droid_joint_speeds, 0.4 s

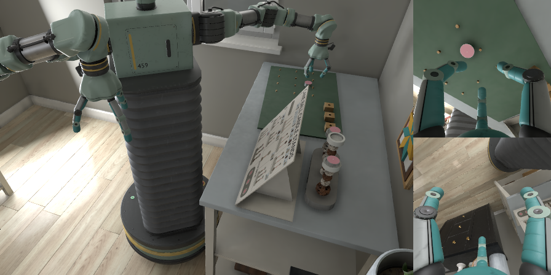R joints 105 37 -78 111 -119 132 119, 424 -159 370, 0 0 -100, 0 100 0, 142, tips 0 -82 147, 71 41 147, -71 41 147. L joints 101 129 -106 58 -121 96 -52, -89 786 107, 0 -1 -100, 69 72 0, 63, tips 0 40 146, 35 -20 147, -34 -20 146. Torso joints 398. Base. Camera 1106 -81 857, -74 20 -65, 26 97 0

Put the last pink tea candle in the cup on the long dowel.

[0.01, 0.00, 0.00, -0.01, 0.00, 0.00, -0.01, 0.00, 0.000, 0.000, 0.000, 0.000, 0.000, 0.000, 0.000, 0.000, 0.000, 0.26, -0.07, -0.19, -0.54, 0.04, -0.13, -0.31, 0.55, 0.000, 0.000, 0.000, 0.000, 0.000, 0.000, 0.000, 0.000, 0.000, -0.003, 0.000, 0.000, 0.000]
